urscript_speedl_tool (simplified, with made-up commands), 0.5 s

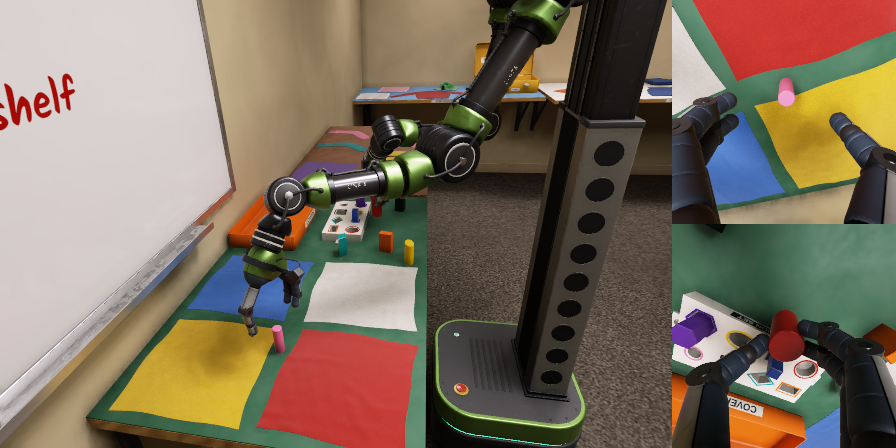R 98 519 1169, 0 100 0, 39 0 -92, 25, tips 0 -21 145, 12 21 146, -12 21 146. L -155 521 640, 0 100 0, -60 0 -80, 90, tips 0 55 145, 12 -53 147, -12 -53 147. Base. Camera 614, -3 46 89, 100 6 0

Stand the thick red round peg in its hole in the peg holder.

right: speedl(in_tool([-0.132, 0.039, 0.000, 0.01, -0.02, -0.47]), a=5)
right: rq_move(233)
right: set_thumb([0.000, 0.000, 0.000])
right: set_index([0.000, 0.000, 0.000])
right: set_middle([0.000, 0.000, 0.000])
left: speedl(in_tool([0.000, 0.000, 0.000, 0.00, 0.00, 0.00]), a=5)
left: rq_move(71)
left: set_thumb([0.000, 0.000, 0.000])
left: set_index([0.000, 0.000, 0.000])
left: set_middle([0.000, 0.000, 0.000])
set_base([0.000, 0.000, 0.000])
